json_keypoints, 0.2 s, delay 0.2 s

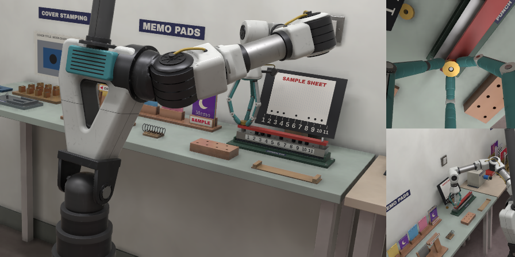R 615 -141 81, 0 0 -100, -100 -8 0, 19, tips 0 -16 198, 15 8 199, -14 8 198. Base. Camera -949 -852 530, 83 48 -27, 52 -85 7
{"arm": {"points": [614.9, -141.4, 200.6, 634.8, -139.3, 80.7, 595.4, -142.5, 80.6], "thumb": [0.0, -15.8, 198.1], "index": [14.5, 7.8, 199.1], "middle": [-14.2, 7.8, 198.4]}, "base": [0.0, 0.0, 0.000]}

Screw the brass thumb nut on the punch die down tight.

{"arm": {"points": [614.3, -141.3, 200.2, 622.1, -150.9, 80.2, 607.4, -130.9, 80.2], "thumb": [0.0, 1.0, 192.2], "index": [-9.3, -6.3, 189.0], "middle": [7.7, -2.9, 189.5]}, "base": [-0.1, -0.1, 0.000]}
